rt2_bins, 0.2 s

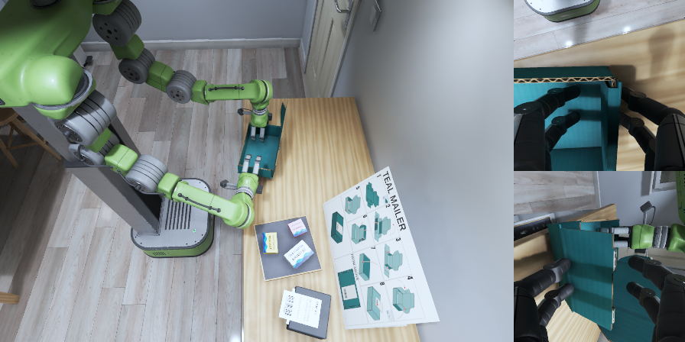R 496 -140 954, 20 89 -41, 9 40 91, 70, tips 18 -43 147, 18 43 147, -18 43 146, -18 -43 146. L 530 90 869, 2 4 -100, 25 97 4, 45, tips 18 30 147, 18 -31 146, -18 -32 147, -18 30 147. Base. Camera 495 -696 1867, 1 51 -86, 100 -3 -1

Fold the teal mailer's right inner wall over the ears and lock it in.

0 129 132 132 147 124 128 115 128 128 127 128 128 128 128 128 128 128 128 129 128 128 128 128 128 128 127 128 128 128 128 128 128 128 129 129 128 128 128 128 128 128
